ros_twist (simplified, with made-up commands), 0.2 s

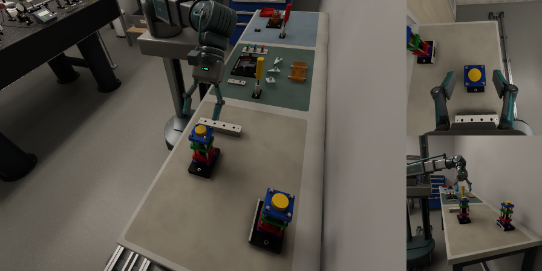R 649 441 204, 66 0 -75, 0 -100 0, 70. Camera 1010 624 572, -59 -30 -75, -37 93 -8

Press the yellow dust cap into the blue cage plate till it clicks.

twist: {linear: {x: -0.086, y: 0.001, z: 0.153}, angular: {x: -0.01, y: 0.01, z: -0.02}}
gripper: {position: 0.096}
